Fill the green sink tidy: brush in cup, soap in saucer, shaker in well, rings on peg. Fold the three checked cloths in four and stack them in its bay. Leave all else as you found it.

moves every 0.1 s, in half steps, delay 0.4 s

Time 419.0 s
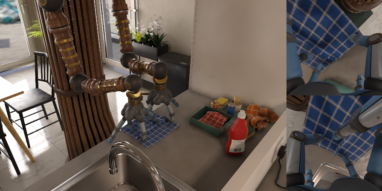C528 R490691497500600500550500414082t500449677i637500664m500550676r363500665e410647559 L522691532501600500435500576114t500566678i640500662m500433678r360500662e476641624

Ri501500500m500502501r499500499 Lt500496500i496500502r508500505
Ri505500497r494500497 Li502500498r504500503
Ri507500495r492500495 Lt500499501i502500498m500500501r499500500
Rt500500501i507500495r493500495 Li503500498r494500497
Ri506500495r495500496 Li504500497r492500495
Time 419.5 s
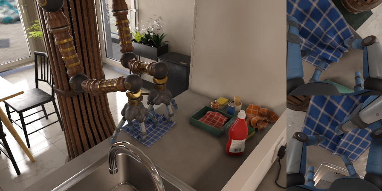C528 R490691497500600500550500414080t500451678i628500670m500550677r372500671e410647559 L522691532500600500435500576089t500553678i629500671m500445678r371500669e476641624

Ri505500496r495500496 Li506500496r492500495
Ri504500497r496500497 Lt500499500i507500495r494500495
Ri504500498 Li506500496r495500496
Rt500495500i503500498m500505501r497500498 Lt500506501i505500496m500495501r496500497
Rt500484500i503500497m500515501r496500497 Lt500519501i506500496m500483501r494500495
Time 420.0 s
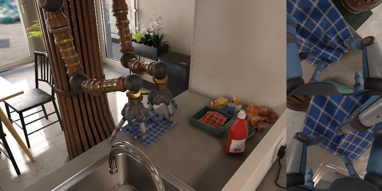C528 R490691497500600500550500414080t500451679i637500664m500551678r362500664e410647559 L522691532500600500435500576088t500552679i633500668m500445678r367500668e476641624

Rt500477500i504500497m500521501r496500496 Lt500527500i506500495m500475501r494500495
Rt500481500m500520500r497500497 Lt500524499m500476500r496500496
Rm500517500 Lm500480499
Rm500512500r495500496 Lt500504500i501500499m500486499r496500496
Rm500508500 Lr495500496
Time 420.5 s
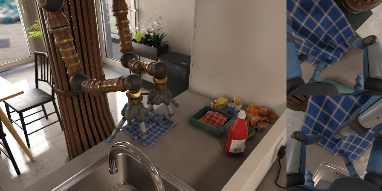C528 R490691497500600500550500414097t500441679i642500660m500558679r356500660e411647559 L522691532500600500435500576107t500564680i642500661m500438679r358500661e476641624

Rr497500497 Lr497500497
Rt500501500 Lt500498500r497500497
Rt500506500i498500502m500491500r503500502 Lt500493500i498500502m500509501r501500500
Rt500512499i494500505m500482499r507500506 Lt500487500i494500505m500520501r506500505
Rt500515498i493500506m500475498r508500506 Lt500481498i493500506m500531499r508500506
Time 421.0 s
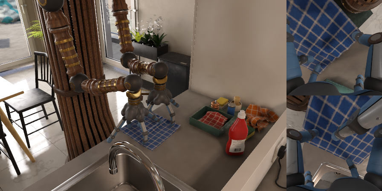C528 R490691497500600500551500414132t500426679i646500658m500578679r354500658e410647559 L522691532500600500435500576149t500581679i646500658m500412678r356500659e476641624

Ri492500506m500483499r508500506 Lt500482498i492500506m500530498r508500506
Rt500509499i492500506m500490499r508500506 Lt500489499i492500506m500516499r508500506
Rt500506500i492500506m500496500r508500505 Lt500488499i492500506m500512498r508500505
Rt500504501i492500505m500499501r508500505 Lt500491500i492500505m500505500r508500505
Ri494500504r508500505 Li492500505m500503500r508500505
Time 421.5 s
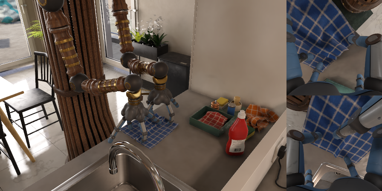C528 R490691497500600500550500414096t500441677i639500663m500557677r362500664e410647559 L522691532500600500435500576103t500562677i639500663m500439678r362500664e476641624

Rt500501501i498500501r503500502 Lt500496501i492500505m500501501r507500504
Ri502500499r498500499 Li494500504m500500501
R500496504i505500497r493500496 L499496502t500499501i499500500m500499501r500500501
R500484504i507500495r491500495 L499484502i505500496r494500497
R499472502i506500495r492500495 L499472502i510500494r491500495
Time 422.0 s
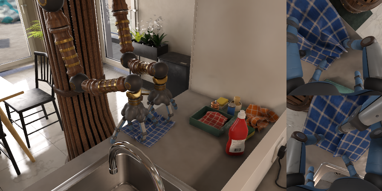C528 R490691497500600500550500414087t500447678i629500670m500554678r373500671e410647559 L522691532500600500435500576081t500550677i628500671m500449677r373500671e477641624

R499466502t500495501i512500490m500503501r488500490 L501466503t500509501i516500489m500495501r484500489
R501466503t500490501i511500491m500508501 L500468504t500514501i515500489m500489501r485500488
R501480503t500485500m500513500 L499480502t500518500i512500491m500485500r489500491
Rt500483500m500517500 L499494502t500518500m500483500
Lt500518500m500482500r495500496
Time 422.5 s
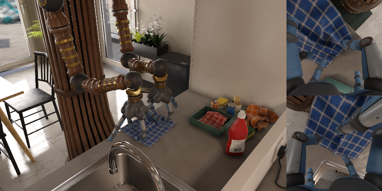C528 R490687497500600500551500414087t500448678i636500665m500554678r363500665e411647558 L522687532500600500435500576081t500548678i632500668m500448678r368500669e477640624

R499498502 Lt500514500m500485500
hold
hold
R497494505497500498500t500503500m500497500 L499494506497502498500t500496500m500503500
R494490506494500494500t500508500m500491500 L496492507493502496500t500490500m500510500
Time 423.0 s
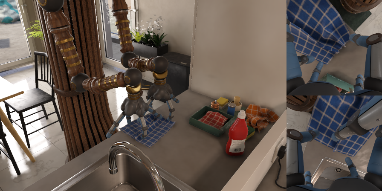C528 R490683497500600500551500414125t500427679i646500657m500572679r355500658e412647558 L522683532500600500435500576131t500576679i646500658m500426679r356500660e477640623

R493488508492500493500t500512500m500488500 L495490509492502493500t500488500m500512500
R493488508492500493500t500512500m500488500 L495492509492504493500t500491500m500512500
R494490506495500493500t500512500m500488500 L496492507492504493500t500491500m500512500
R494490506495500493500t500512500m500488500 L497492505494502494500t500489500m500512500
R494490506494500494500t500513500m500488500 L496492507494502494500t500488500m500512500
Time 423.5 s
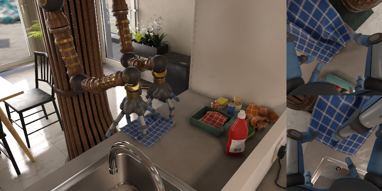C528 R489682497503600497550496414117t500432679i646500657m500569679r355500658e410647559 L521682533502600497436504577129t500574679i646500658m500425679r354500657e476641625

R494490506494500494500t500513500m500488500 L496492507492502493500t500488500m500512500
R494488506492500493500t500513500m500488500 L496492507492502493500t500488500m500512500
R493490508492500493500t500513500m500488500 L496492507494504494500t500487500m500512500
R493490508495500493500t500513500m500488500 L496490507494504494500t500487500m500512500
R494490506495500493500t500512500m500488500 L498492508494502494500t500487500m500512500
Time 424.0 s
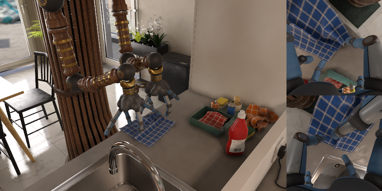C528 R488679498510599491550487414075t500454679i646500657m500549679r355500658e404649562 L521680534509599490439514578091t500555679i646500658m500445679r354500657e474644631

R494490506494500494500t500506500m500488500 L498494508492502493500t500487500m500512500
R494490506494500494500t500504500m500494500 L496494507492502493500t500487500m500512500
R493496508493500492500t500502499 L494496506492502493500t500494500m500512500
R493502508493500492500t500506498i498500502m500494497r501500501 L494502506494502494500t500495500m500506500
R492502507494500494500t500501500i501500500m500497500r499500500 L497504505494502494500t500498499m500502499
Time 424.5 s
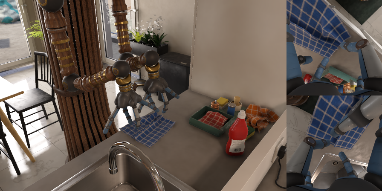C528 R487677499516598486549480415042t500472679i646500657m500533679r355500657e398650564 L520678535514598484441521578057t500537679i646500658m500461679r354500657e472645636

R492502507494500494500 L496504507494502494500t500493498i498500502m500506497r502500502
R494502506493500492500 L496504507492502493500t500499500i500500499m500502500r500499500
R493504508492500493500i499500500 L497504505492502493500r500499500
R492504510494500494500 L496504507492502493500r500500499
R495502509495500493500i502500498 L497504505492502493500i503500497
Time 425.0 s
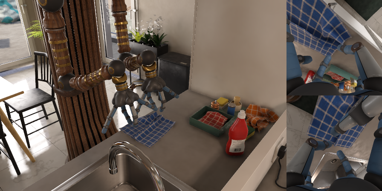C528 R485677500522596480547472416030t500476678i646500657m500525678r354500657e391650567 L519678536519596478445529578034t500526679i646500658m500472679r354500657e470647642

R496502507493500492500 L496504507494502494500i503500497r498501498
R493504508492500493500 L496504507494502494500i503500497r495500496
R492502507492500493500 L497504505492502493500r495500496
R492502507494500494500 L496504507492502493500i503500497
R493502508495500493500 L494504506492504493500i506500494
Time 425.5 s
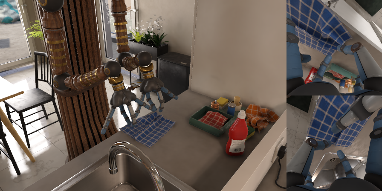C528 R484678501528592474545463418031t500475679i643500660m500526679r354500657e381650571 L518680537524592471448538577032t500525679i641500662m500474679r358500661e467649650

R493502508493500492500 L495504504492504493500
R493504508492500493500 L495504504493502492500
R493504508494500494500 L496504507494502494500
hold
L501498503498500499500
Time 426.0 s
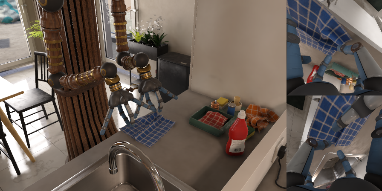C528 R482679502534589469542457420031t500475679i644500659m500526679r354500657e375649574 L518681537529589464453545576032t500526679i639500663m500474679r355500659e465650655

hold
R499498502 L499500502
hold
hold
R498504503e491498495 L498506503
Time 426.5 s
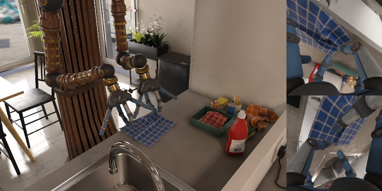C528 R481679503536587466541453422031t500475679i644500659m500526679r354500657e369648576 L517682537531587461455550574032t500526679i640500663m500474679r355500659e464650660

R495508504498500499500e489498496 L495516504
R495510504 L494520503
R495510504 L496518503
R494508506 L498512503
R496508507 L498508503
R497506505 L499506502
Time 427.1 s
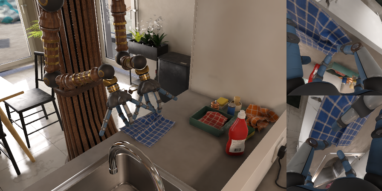C528 R481680503537587466541452422031t500475679i644500659m500526679r354500657e368648575 L517684538531587461455549574032t500526679i640500663m500474679r355500659e463650660

R497506505 L499506502
R493504508 L496504507
R491500509 L491502511
R490498510 L489500512t500503501
R489500512 L486500513
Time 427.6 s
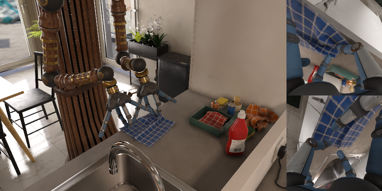C528 R480683504537586466541452422031t500475679i644500659m500526679r354500657e365648576 L516687538531587461455549574031t500525679i640500663m500474679r355500659e463650661

R490500510 L488500514
R491498511 L489500512t500504501
R491498511 L489500512
R490500510 L489500512t500504502
R490500510 L489500512t500504502
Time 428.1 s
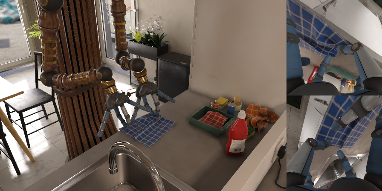C528 R477684506537587466541452422031t500475679i644500659m500526679r354500657e362647578 L514688540531587461455550574030t500524678i640500663m500474679r355500659e462650665

R491500511 L488500514
R491500511 L489502515t500504502
R490498510 L491502511
R493498508 L493500508
Lt500505503
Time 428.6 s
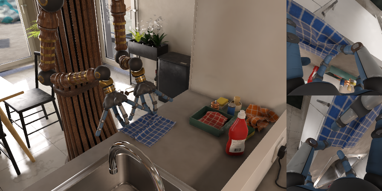C528 R475684508537586466541452422031t500475679i644500659m500526679r354500657e358646579 L511688543531587461455550574031t500525678i640500663m500474679r355500659e461650668

hold
Lt500505502
hold
Lt500506502
hold
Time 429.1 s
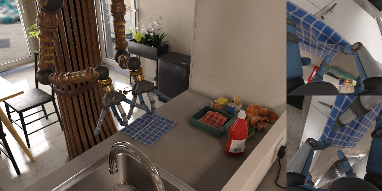C528 R473684510537586466541452422031t500475679i644500659m500526679r354500657e357645579 L509688544531587461455550574031t500525678i640500663m500474679r355500659e460650670

hold
hold
R504502493 L501502503
R511506485
R512506484
R510506487
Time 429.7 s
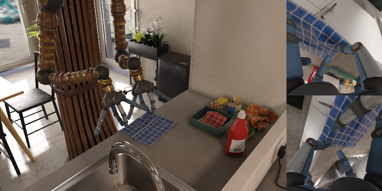C528 R473684510537586466541452422031t500475679i644500659m500526679r354500657e357645579 L509688544531587461455549574032t500525679i640500663m500474679r355500659e460650670

R506506494 Lt500506503
R500508500
R499510502
R501508503
R503504499 L503502502
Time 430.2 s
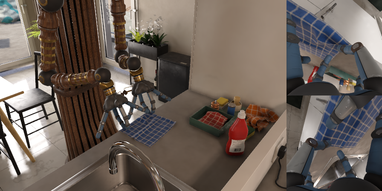C528 R476686506537586466541452422031t500475679i644500659m500526679r354500657e360647578 L509688544531587461455549574032t500525679i640500663m500474679r355500659e460650670

R506500497t500499500 L505502498
R508500493t500498500 L506504497t500506502
R508500493 L506504497
R507500495t500498501 L508502498
R507500495t500498501 L508502498
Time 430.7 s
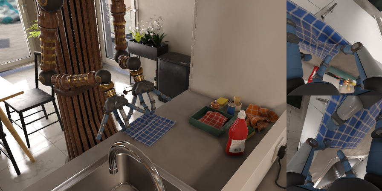C528 R477688505537587466541452422030t500476679i644500659m500526679r354500657e361647578 L509687544531587461455549574032t500526679i640500663m500474679r355500659e461650669

Rt500497501
hold
Rt500497502
Rt500497502
R499498502 L501504503
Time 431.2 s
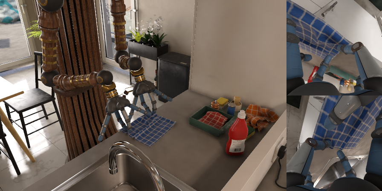C528 R479688503537587466541452422031t500475678i644500659m500526679r354500657e364647577 L510687543531587461455549574033t500526679i640500663m500474679r355500659e461650668

R499492502 L497504505
R497484505 L495502509
R489478512 L491488511t500505503
R483476518t500501499 L490476513
R488482514t500502499 L495480509t500501501
Lt500496498
hold
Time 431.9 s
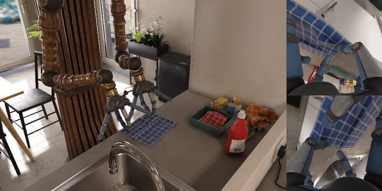C528 R478686503537587466541452422034t500472680i644500659m500526679r354500657e364647577 L510687544531587461455549574033t500527679i640500663m500474679r355500659e461650668

Lt500496498
hold
L498498503
hold
hold
